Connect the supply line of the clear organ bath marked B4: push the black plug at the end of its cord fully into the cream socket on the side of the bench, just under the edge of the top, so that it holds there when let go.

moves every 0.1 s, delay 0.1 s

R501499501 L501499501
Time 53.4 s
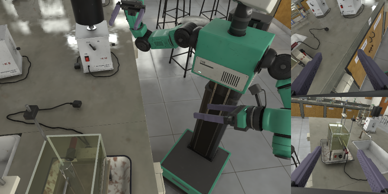C544 R478582425476525406403494523080e499636498 L544626364429543555569527568080e638646353

R501502501 L501502501
R502509500e500510500 L501509500e500509500
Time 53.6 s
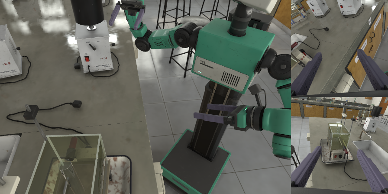C544 R478582425476525406403494523080e499636498 L544626364429543555569527568080e638646353

R502517500e500518500 L501518500e500518500
R501523500e501524500 L501524500e500523501
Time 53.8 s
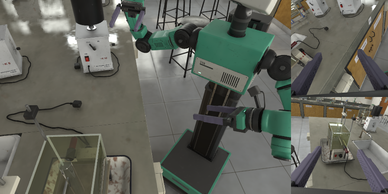C544 R478585425476525406403494523080e500638498 L544629364429543555569527567080e638647353

R500524501e502525499 L501524501e501523502
R501522501e501523499 L502522501e501521501
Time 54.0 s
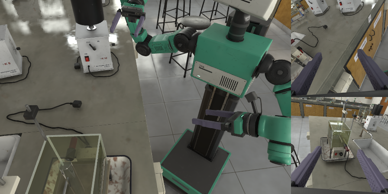C544 R478590425476525406403494523080e500643498 L544635364429543555569527568080e638652354

R502518501e499519500 L502518501e500519499
R502511501e497512502 L501511501e497516497
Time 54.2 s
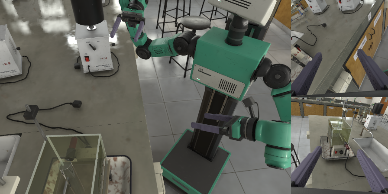C544 R478595425476525406403494524080e500648497 L544639364429543555569527568080e639657354

hold
hold
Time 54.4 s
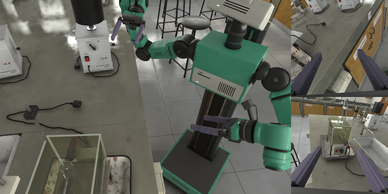C544 R478597425476525406403494523080e500651498 L544641364429543555569527568080e638661353

hold
L502500500
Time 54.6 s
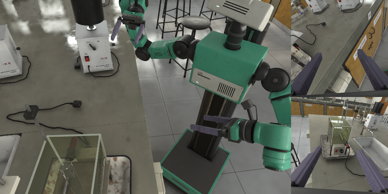C544 R478597425476525406403494523080e499651498 L544641364429543555569527568080e638661353

hold
R496505499501503499500
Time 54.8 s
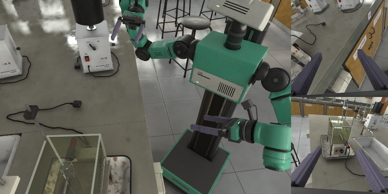C544 R478597425476525406403494523080e499651498 L545641364429543555569527567080e638661353

R485516496503510497500
R474527494505517494500
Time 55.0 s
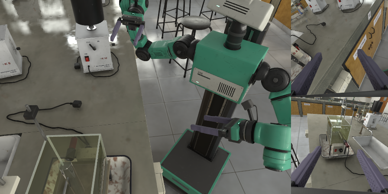C544 R476599425473527408404495527080e500651498 L545641364429543555569527567080e638661353

R467534494506523493500
R462537494506526492500
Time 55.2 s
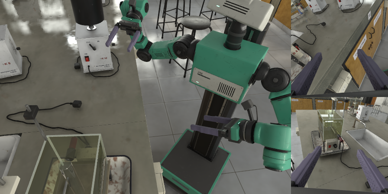C544 R470605423462532413408498540080e501653498 L544641364429543555569527568080e638661353

R461538495505526492500
R461538497505526492500
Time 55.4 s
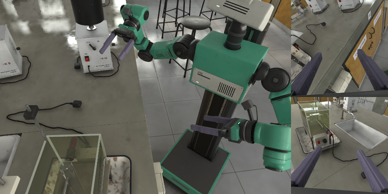C544 R461613422448538423418501557080e502654500 L545641364429543555569527568080e638661353

R461539499505526492500
R462539500504526493500
